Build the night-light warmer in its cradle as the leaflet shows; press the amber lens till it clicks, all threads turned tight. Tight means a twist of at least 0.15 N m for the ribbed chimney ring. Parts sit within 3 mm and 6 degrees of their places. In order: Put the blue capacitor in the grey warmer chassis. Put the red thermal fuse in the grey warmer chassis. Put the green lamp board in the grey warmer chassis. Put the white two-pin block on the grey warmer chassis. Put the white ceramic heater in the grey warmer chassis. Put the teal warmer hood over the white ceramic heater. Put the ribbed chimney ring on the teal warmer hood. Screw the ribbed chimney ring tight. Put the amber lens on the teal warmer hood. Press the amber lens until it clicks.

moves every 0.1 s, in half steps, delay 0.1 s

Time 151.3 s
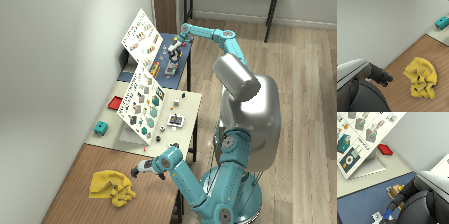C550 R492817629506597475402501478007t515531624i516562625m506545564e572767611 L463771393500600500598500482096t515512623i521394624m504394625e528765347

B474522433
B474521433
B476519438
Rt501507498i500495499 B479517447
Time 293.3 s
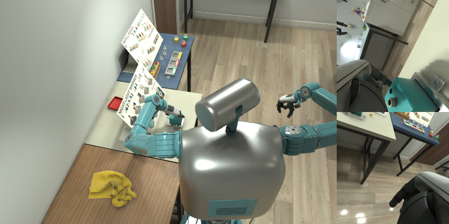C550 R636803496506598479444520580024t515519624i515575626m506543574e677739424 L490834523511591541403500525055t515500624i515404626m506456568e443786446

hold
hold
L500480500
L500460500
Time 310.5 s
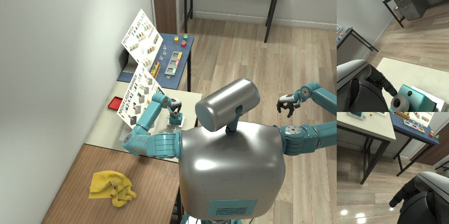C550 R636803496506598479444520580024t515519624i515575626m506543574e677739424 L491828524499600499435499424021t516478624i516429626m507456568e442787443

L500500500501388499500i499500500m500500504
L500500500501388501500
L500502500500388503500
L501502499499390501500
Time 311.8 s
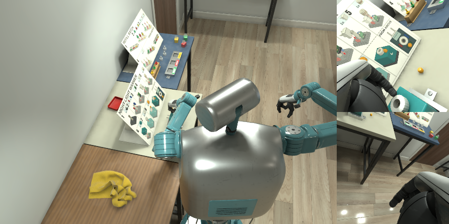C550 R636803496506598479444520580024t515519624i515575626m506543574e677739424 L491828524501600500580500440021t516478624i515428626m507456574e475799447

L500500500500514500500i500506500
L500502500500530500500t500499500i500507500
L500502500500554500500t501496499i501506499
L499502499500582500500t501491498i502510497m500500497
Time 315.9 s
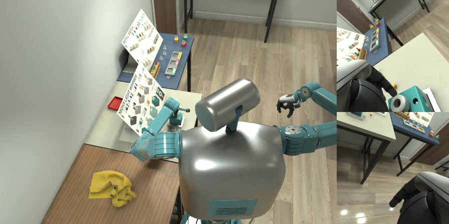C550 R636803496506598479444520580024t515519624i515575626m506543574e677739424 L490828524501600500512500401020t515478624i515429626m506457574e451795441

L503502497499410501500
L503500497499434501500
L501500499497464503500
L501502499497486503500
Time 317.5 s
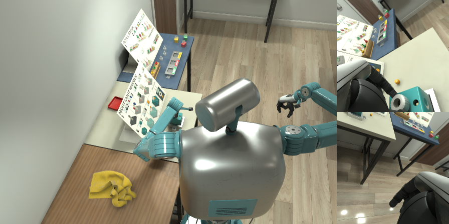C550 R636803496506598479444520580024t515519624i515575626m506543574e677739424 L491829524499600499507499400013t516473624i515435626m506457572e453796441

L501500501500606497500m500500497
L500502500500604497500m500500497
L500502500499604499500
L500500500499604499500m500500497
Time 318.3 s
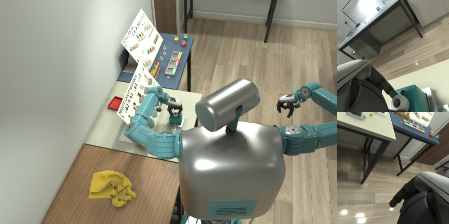C550 R636803496506598479444521580024t515519624i515575626m506543574e677739424 L491829524500600499401499487013t515473624i515435625m506456566e444778455

L501500501500602500500
L501500501500586500500m500499499
L500500500501566501500
L500500500501536501500
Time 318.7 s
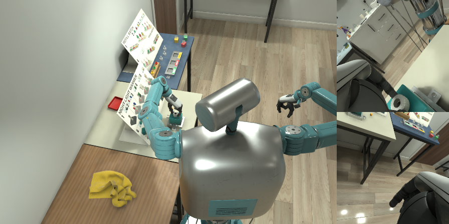C550 R636803496506598479444521580024t515519624i515575626m506543574e677739424 L491829524501600499411501546013t515474624i515435625m506456563e461769471

hold
L500500500500502503500t500490497i502510497m500499500
L500500500t500494499i501507499
Lt500495499i501505499m500500501
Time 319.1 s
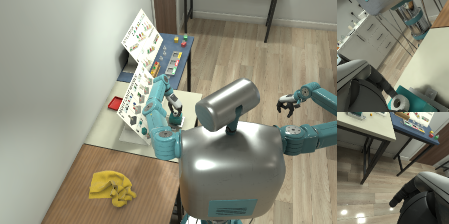C550 R636803496506598479444520580024t515519624i515575626m506543574e677739424 L491829524500600500420500560014t515474624i515435625m506455563e466766474

Lt500497500i500503500
Lt500499500i500501500m500501500
L500500500500492500500t500501500i500500499
L500500500500482500500i500499499m500500499
L499502501500456500500t500502500i500498500
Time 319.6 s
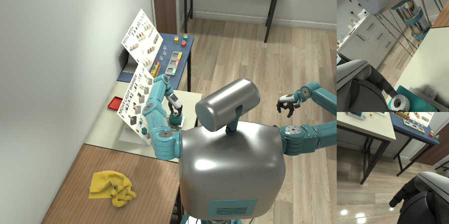C550 R636803496506598479444520580024t515519624i515575626m506543574e677739424 L491829524499600500419500559015t515475624i515434626m506456563e466766474

L499502501500424500500t500503500i500497500
L497500500500402500500
L497498500501394499500
L499498499501392499500t500500499i500498500m500501505
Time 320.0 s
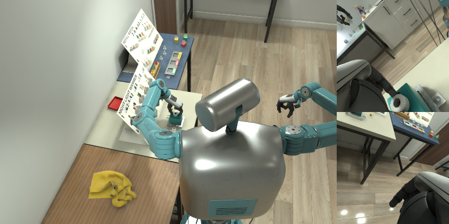C550 R636803496506598479444520580024t515519624i515575626m506543574e677739424 L491829524499600499401499515019t515478624i515431625m506455562e452775464

L499500499501392499500t500499500m500502507
L500500500501392499500m500502508
L500500500501392499500m500500506
L500498500501394499500m500499505
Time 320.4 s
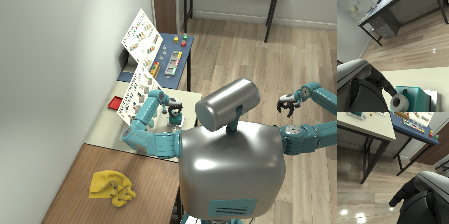C550 R636803496506598479444520580024t515519624i515575626m506543574e677739424 L491829524499600499414498449019t515478624i515429625m506457568e440782448

L500500500501394499500
L500500500501392499500t500501500
L500500500500392500500
L500500500501392501500
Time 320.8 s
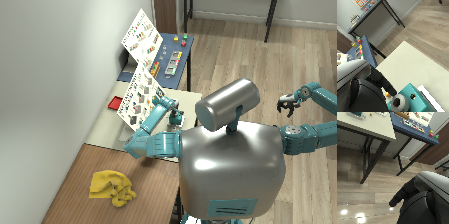C550 R636803496506598479444520580024t515519624i515575626m506543574e677739424 L491829524501600499483499401020t515477624i515429625m506457574e444790441

L500502500500392503500
L500502497499402501500
L501500499499420501500
L501502499499448501500
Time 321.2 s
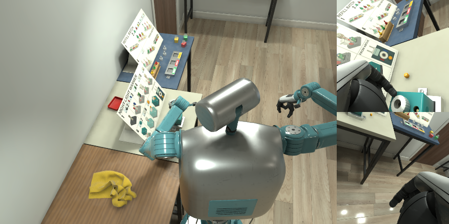C550 R636803496506598479444521580024t515519624i515575626m506543574e677739424 L490828524501600501555500416020t515478624i515429625m506457574e462798444

L501502499499476501500
hold
hold
L501502499499500501500
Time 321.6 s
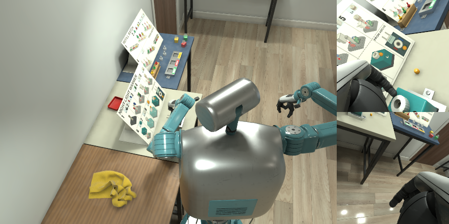C550 R636803496506598479444520580024t515519624i515575626m506543574e677739424 L490829524501600501573500432020t515478624i515429625m506457574e469798446

hold
Lt500497500i500502500
L500500500500504500500t500495500i500505500e492496503
L500500500500508500500t500495500
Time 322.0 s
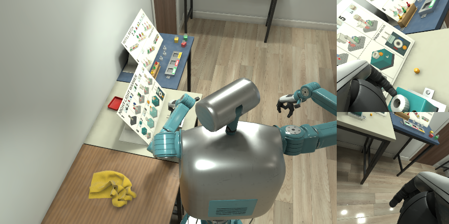C550 R636803496506598479444520580024t515519624i515575626m506543574e677739424 L491829524500600501573500432020t515478624i515429625m506457574e469798447

L499500501500522500500t500495500i500505500
L500500500500538500500t500501500i500505500
L500500500500566500500t500497499i501504499
L501502501499590499500t500492498i501508498m500500498
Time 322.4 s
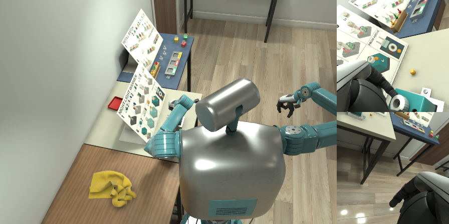C550 R636803496506598479444520580024t515519624i515575626m506543574e677739424 L491829524500600500562500421015t516474625i515433626m506457574e464798445

L501502501499602499500t501485496i502511496m500500497e406470478
L500502500500606500500i501511497
L501500499501606499500i502512497m500500497
L503500500500604497500m500500497
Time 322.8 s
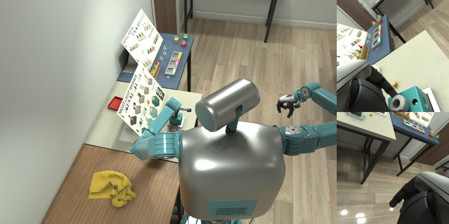C550 R636803496506598479444520580024t515519624i515575626m506543574e677739424 L491829524499600500497500400013t516473624i515435625m507456571e447792441

L501500501499604499500t500487497m500500497
L501500501499604499500m500500497
L500500500499604499500
L500500500500604497500m500500497
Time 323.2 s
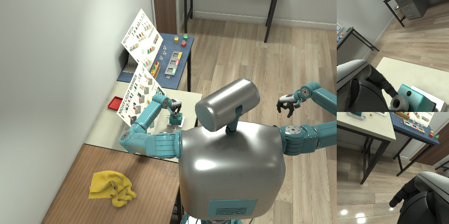C550 R636803496506598479444520580024t515519624i515575626m506543574e677739424 L491829524499600499429499429013t515473624i516435625m507456568e438782446

L503500500499606499500
L503500500499606499500t501487497m500500497
L503500500500606500500
L503502497500602500500
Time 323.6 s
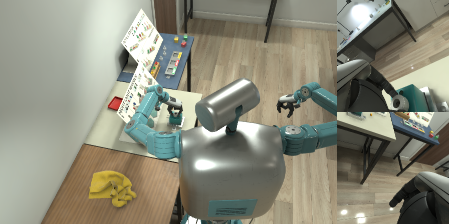C550 R636803496506598479444521580024t515519624i515575626m506543574e677739424 L491829524500600500400500497013t515473624i516435625m507456565e446776459

L503500497499586501500m500499499
L501500499499566501500
L501500499499538501500
hold
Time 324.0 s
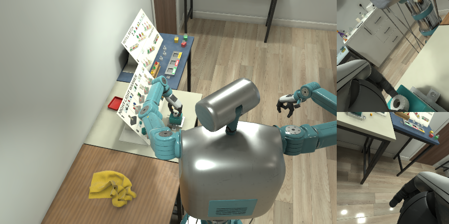C550 R636803496506598479444521580024t515519624i515575626m506543574e677739424 L491829523501600500417501555013t516473624i516435625m507456563e463767473

hold
hold
hold
Lt500493499i500506499
L501500499500498500500t499500500i500501500
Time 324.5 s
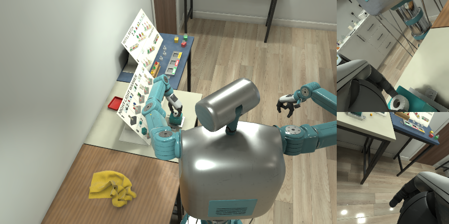C550 R636803496506598479444520580024t515519624i515575626m506543574e677739424 L491829523500600500420500560013t516473624i516435625m507455563e466766474

L500500500500488500500t500501500i500499500
L500502500500472500500t500501500i500498500
L500502503500440500500t500502500i500497500
L499502501500410500500t500502500i500497500
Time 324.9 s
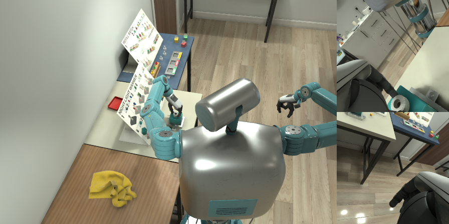C550 R636803496506598479444520580024t515519624i515575626m506543574e677739424 L491829523500600500415500552016t515476625i516433626m507455563e462768472

L497500500500396500500t500502500
L497498500500392500500
L499498501501392499500i500498500m500501504
L499498501501394499500m500500506
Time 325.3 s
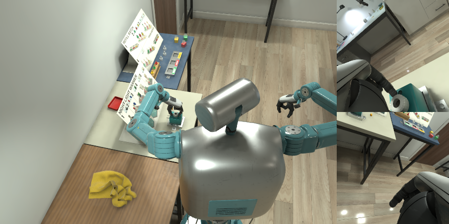C550 R636803496506598479444520580024t515519624i515575626m506543574e677739424 L491829523499600499401499485020t515478625i516431626m507455563e445778457

L499500499501396499500m500500507
L500500500501396499500m500500506
L500500500501396499500m500501505
L501498501501394499500m500501504
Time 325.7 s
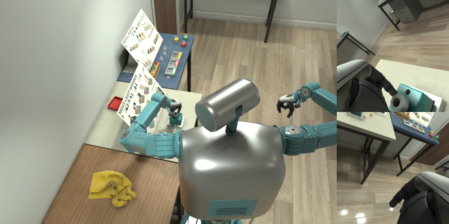C550 R636803496506598479444520580024t515519624i515575626m506543574e677739424 L491829523499600499431498427021t515478625i516429626m507456569e438783445

L500500500501392499500
L500500500501392501500
L499502499500392503500
L500500500499394501500e594530527
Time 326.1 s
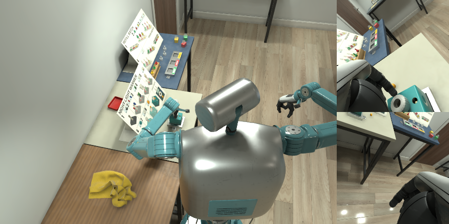C550 R636803496506598479444520580024t515519624i515575626m506543574e677739424 L491829523501600500500500400020t515478625i516429626m507457574e448792442

L501502499499408501500
L501500499499430501500
L501502499499460501500
L501502499499484501500
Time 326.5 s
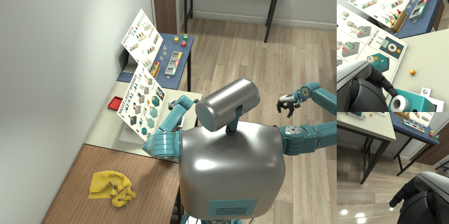C550 R636803496506598479444521580024t515519624i515575626m506543574e677739424 L490829524501600501568500427020t515478625i516429626m507457574e465797447

hold
hold
hold
L500500500500504500500t500494500i500505500
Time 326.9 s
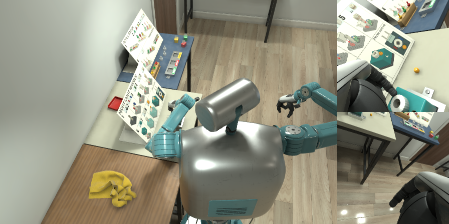C550 R636803496506598479444520580024t515519624i515575626m506543574e677739424 L491829523501600501573500432020t515478625i516429626m507457574e467797447

L500500500500508500500
L499500499500522500500i500506500
L500500500500540500500t500499500i500502500
L500502500500566500500t500494498i500506498m500499499e433488479
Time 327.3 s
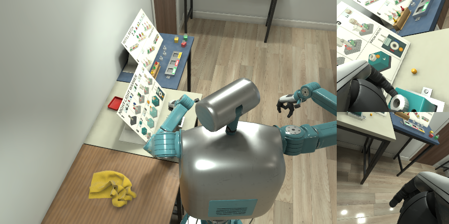C550 R636803496506598479444520580024t515519624i515575626m506543574e677739424 L491829523501600501568500427015t516474625i515432626m507457574e465797447

L499502501500590500500t500489497i501511497m500500497
L500502500500602500500t500486496i501513496
L500500500500606500500i502512497m500500497
L500500500499606499500i502512497m500500497
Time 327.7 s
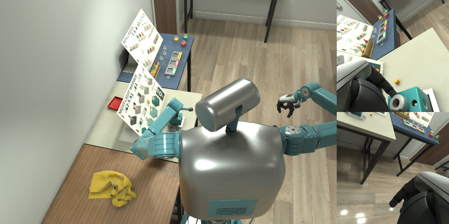C550 R636803496506598479444520580024t515519624i515575626m506543574e677739424 L491829523500600500507500400012t516472624i515434625m507457571e450793442

L499500501499604499500m500500497
L499500501500604497500m500500497
L499500501500604497500m500500497
L499500501499604499500
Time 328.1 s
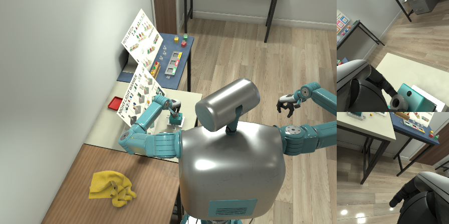C550 R636803496506598479444520580024t515519624i515575626m506543574e677739424 L491829523499600499444499417012t516472624i515434625m507457568e437783444

L500500503499606499500m500500497
L501500501499606499500
L501500501499606499500
L501500501500606500500t499488497i502513496m500499498
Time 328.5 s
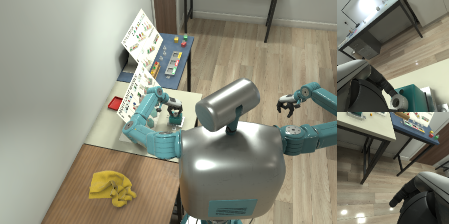C550 R636803496506598479444521580024t515519624i515575626m506543574e677739424 L491829523499600500401499487012t516472624i515434625m507456565e442776456

L503500500500602500500
L503500500500586500500
L501500499499566501500
L501500499499538501500
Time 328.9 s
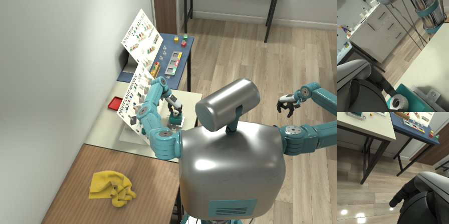C550 R636803496506598479444521580024t515519624i515575626m506543574e677739424 L491829524501600500414500551013t516473624i515434625m507455563e459769471

hold
L501500499499504501500
hold
hold
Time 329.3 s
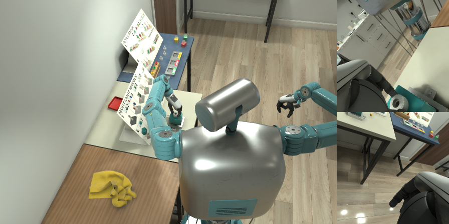C550 R636803496506598479444520580024t515519624i515575626m506543574e677739424 L491830523500600500420500560013t516473624i515434625m507455563e466765474

hold
L501500501500498500500t500494499i501506499
L501500501500496500500t500499500i500501500
L500500500500488500500t500501500i500499500
L500500500500472500500t500501500i500498500
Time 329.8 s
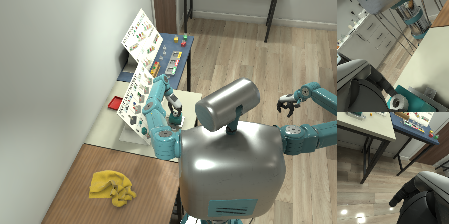C550 R636803496506598479444520580024t515519624i515575626m506543574e677739424 L491829524500600500419500559014t516474624i516434625m507455563e466765474

L500502500500440500500t500502500i500498500
L500500500500412500500t500502500i500498500
L499498499501396499500i500498500e403544419
L499498499501392499500i500499500
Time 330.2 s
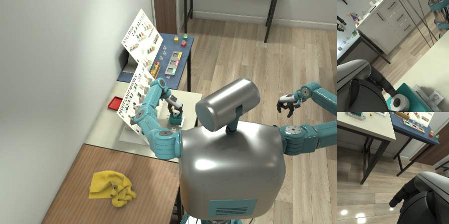C550 R636803496506598479444520580024t515519624i515575626m506543574e677739424 L491830524499600499403499524018t515476625i515432625m507455563e453772466

L500498500501392499500t500501500i500499500m500501504
L499500501501392499500i500499500m500500506
L500500500501396499500m499500507e472532439
L500498500501398499500i500499500m499500506
